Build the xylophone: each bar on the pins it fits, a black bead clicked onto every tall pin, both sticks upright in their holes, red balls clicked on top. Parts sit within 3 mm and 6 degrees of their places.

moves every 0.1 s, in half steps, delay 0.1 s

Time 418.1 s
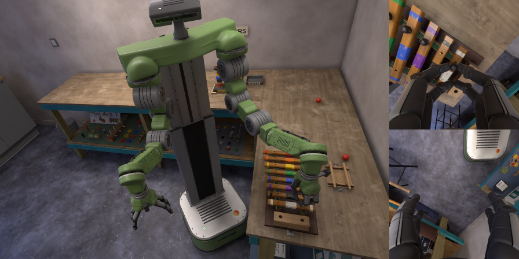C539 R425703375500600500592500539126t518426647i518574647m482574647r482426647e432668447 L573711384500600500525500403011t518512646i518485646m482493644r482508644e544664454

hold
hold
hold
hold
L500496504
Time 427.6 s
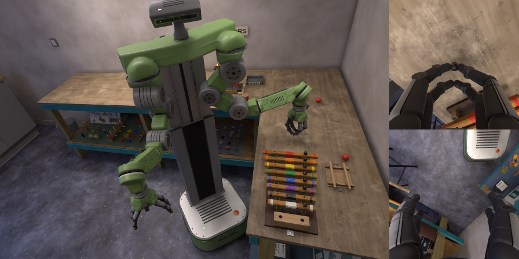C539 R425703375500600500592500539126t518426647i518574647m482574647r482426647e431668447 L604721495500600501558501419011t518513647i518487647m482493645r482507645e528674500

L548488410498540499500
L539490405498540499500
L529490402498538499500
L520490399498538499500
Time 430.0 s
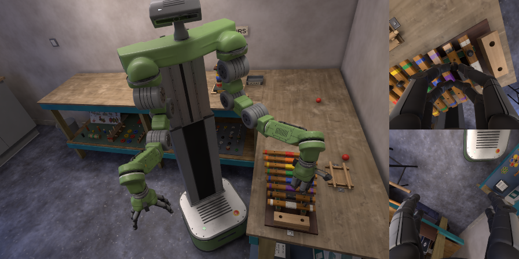C539 R425703375500600500592500539126t518426647i518574647m482574647r482426647e431668447 L577711398500600500428500431011t518513647i518487647m482493645r482507645e542663466

hold
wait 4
L501512503
L501526503
L501530503
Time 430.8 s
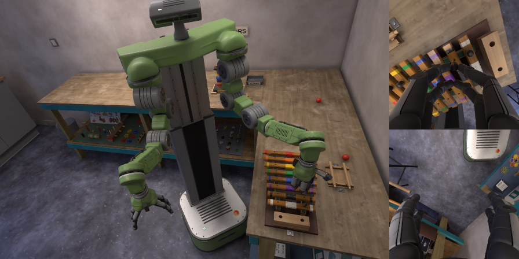C539 R425703375500600500592500539126t518426647i518574647m482574647r482426647e431668447 L577712399500600500428500431011t518513647i518487647m482493645r482507645e542664466

L499526502
L499522502
L499516502
hold
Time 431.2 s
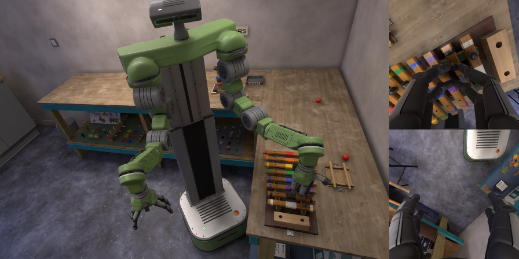C539 R425703375500600500592500539126t518426647i518574647m482574647r482426647e431668447 L577718399499600500428500431011t518513647i518487647m482493645r482507645e542667466

hold
hold
L499502502t500497499i500505499m500501500r500499500
L499504502t501500500i500501500m500501500r500499500
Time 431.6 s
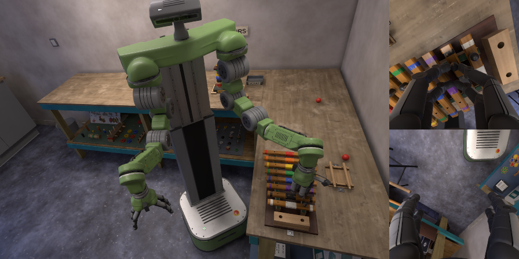C539 R425703375500600500592500539126t518426647i518574647m482574647r482426647e431668447 L577719399500600500428500431011t518513647i518486647m482493645r482507645e542667466

Lt500501500i500499500m500499500r500501500
Lt500502500i500498500m500498500r500502500
L501500503t500502500m500497500r500503500
Lt500503500i500497500m500497500r500503500
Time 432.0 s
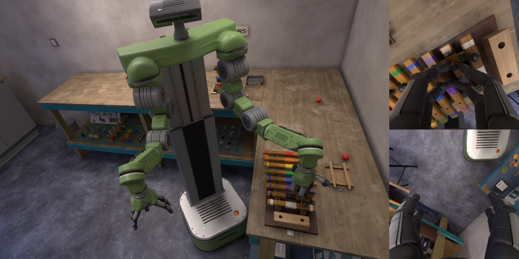C539 R425703375500600500592500539126t518426647i518574647m482574647r482426647e431668447 L577720399500600500428500431015t519515647i518485647m482492645r482508645e542668466

L499500502t500505500i500495500m500491501r500509501
Li500496499m500491501r500509501
Lt500502499
Lm500496501r500504501
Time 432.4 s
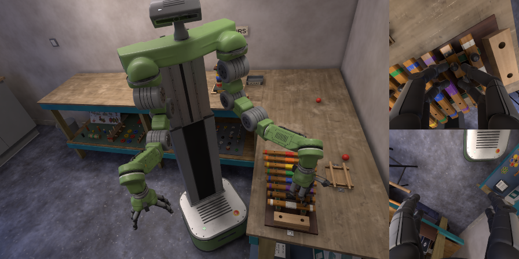C539 R425703375500600500592500539126t518426647i518574647m482574647r482426647e431668447 L577720399500600500428500431024t519520647i518480647m482483646r482517646e542668466

L501490503
L501474503
L505470516t500496500i500505500m500505500r500495500
L512478541501498498500r500495500
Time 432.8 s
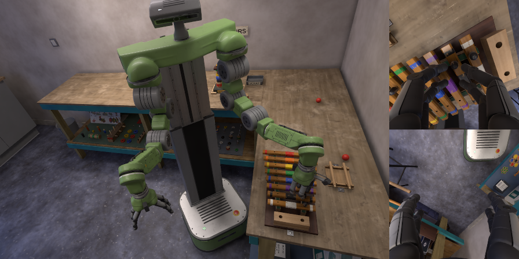C539 R425703375500600500592500539126t518426647i518574647m482574647r482426647e431668447 L577717399500600500428500431024t519520646i518480647m482481647r482519647e542667466

L517490550t500496500i500505500m500505500r500495500
L513496543500500500500t500496500i500505500m500505500r500495500
L508498527t500496500i500505500m500505500r500495500
Lt500496500i500505500m500505500r500495500
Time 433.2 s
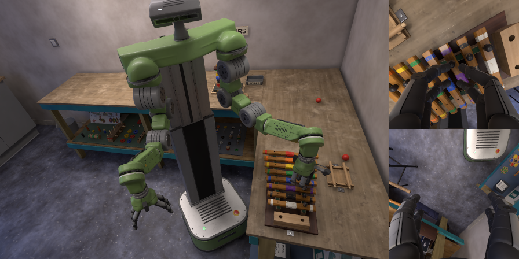C539 R425703376500600500592500539126t518426647i518574647m482574647r482426647e431668447 L580715408500600500428500430012t519514646i518486647m482487647r482513647e541666472

L501506503t500496500i500505500m500505500r500495500
L499518502t500496500i500505500m500505500r500495500
L499524502t500496500i500505500m500505500r500495500
L499524502t500496501i500501500
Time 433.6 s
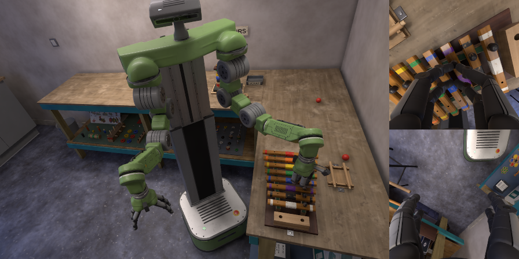C539 R425703375500600500592500539126t518426647i518574647m482574647r482426647e431668447 L581717408500600500428500430002t519509646i518491647m482493647r482507647e541667473

L496526503t500496500
L496524503t500495497i500510496m500511495r500490495
Lr500489495
hold
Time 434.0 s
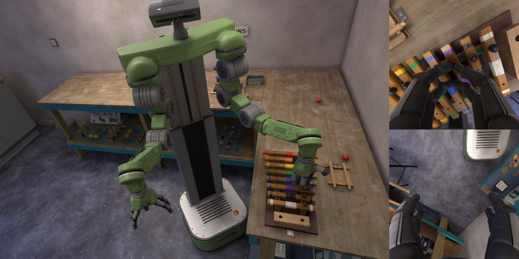C539 R425703376500600500592500539126t518426647i518574647m482574647r482426647e432668447 L581718408502600499428500430001t519507646i518490646m482494647r482506647e541668473

hold
L496500503
L495482497
L489476478
